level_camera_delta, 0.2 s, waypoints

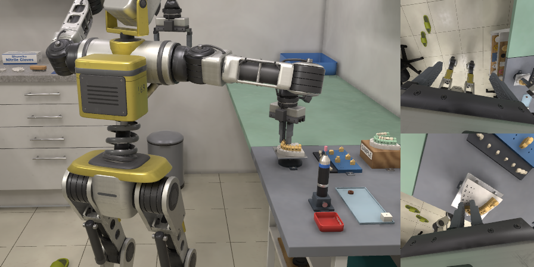R 282 536 1513, 0 100 0, 71 0 -71, 14. L -100 277 1755, 0 100 0, 95 0 -30, 110. Base. Camera 612, 0 32 95, 100 0 0

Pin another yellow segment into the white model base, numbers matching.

R500508500500500500495 L500500500 B500500500
